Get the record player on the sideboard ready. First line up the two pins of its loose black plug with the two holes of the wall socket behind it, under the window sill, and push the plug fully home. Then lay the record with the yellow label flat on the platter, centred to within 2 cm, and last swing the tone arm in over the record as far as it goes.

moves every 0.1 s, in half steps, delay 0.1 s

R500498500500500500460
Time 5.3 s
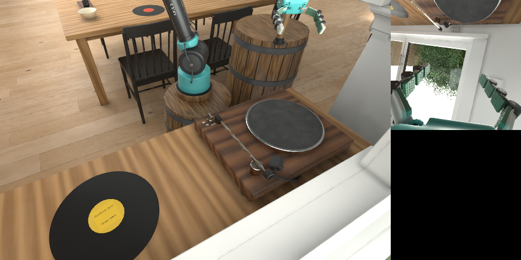C546 R582570426504533406600501504116

R494508488507504500460
R486522469517508501460
R479536449528512499500
R474546432537516498500
R470552424540518493460
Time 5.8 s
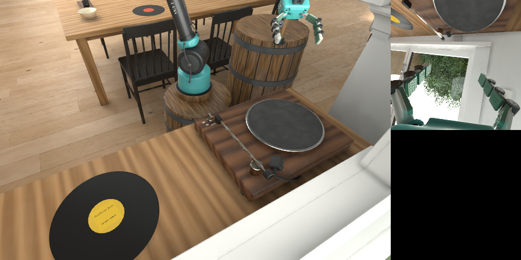C546 R578578416496551414600500496102

R469554423541518489460
R467554424538516484461
R469552423533516480500
R469552423531516476500
R470552421529516472500
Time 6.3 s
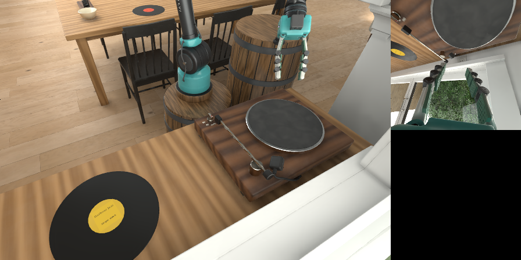C546 R570592397494575434598490480050

R470552421523516470500
R470552424517516468500
R470552424514514465500
R470550421511514463500
R470548421507514465500
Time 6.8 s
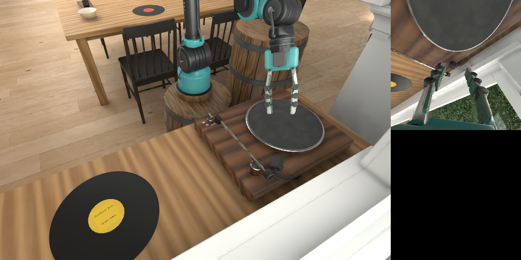C546 R561608373514586451585464462050

R470548421505512471500
R474544432502510481500
R479534449499508492500
R486518472
R495504491499502502500
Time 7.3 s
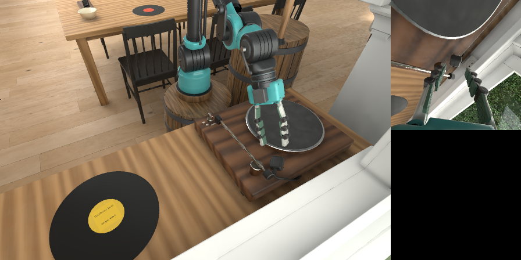C546 R554619356524584451575452455050

hold
hold
hold
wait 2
R502496504
R502494504
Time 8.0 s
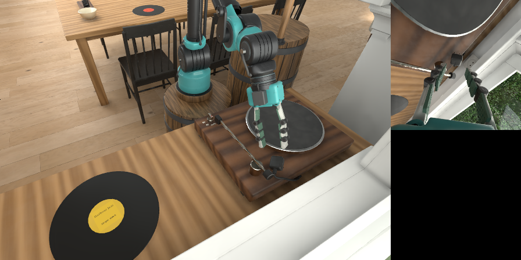C546 R554619356523584450575453454050

hold
hold
R500500500
R502512494
R505524486
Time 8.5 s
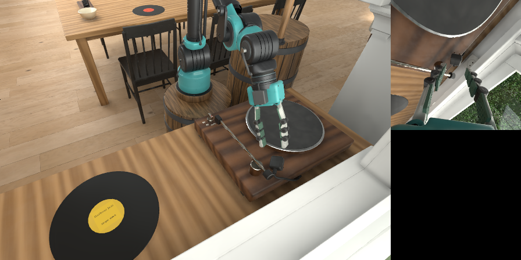C546 R555619356523584450575453454050

R509536479
R511542476
R511538476
R509530482
R506522489
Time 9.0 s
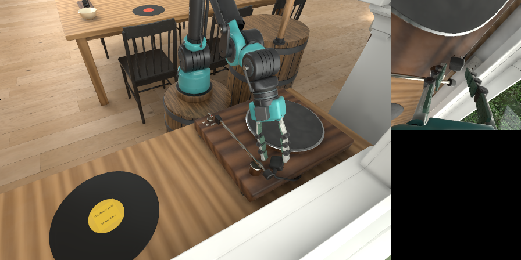C546 R557629350523584450575452454050

R503514492
hold
R500498500
R500498503500500500460
R500498503500500500460
R500496503500500500460
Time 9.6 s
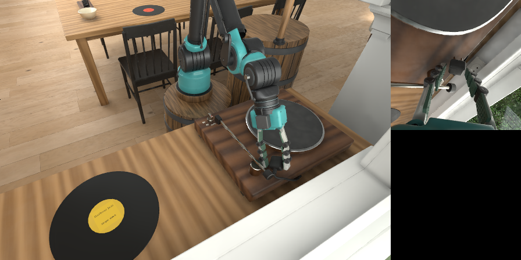C546 R558632348523584450575453454050

hold
R499498502500500500460
R499498502500500500464
hold
hold
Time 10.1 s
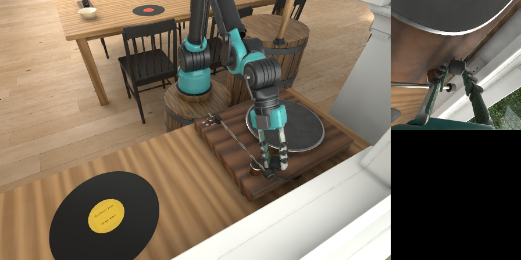C546 R558632348523584451575453454035

hold
hold
R502486501
R503474502501504498500
R506472502504516485500
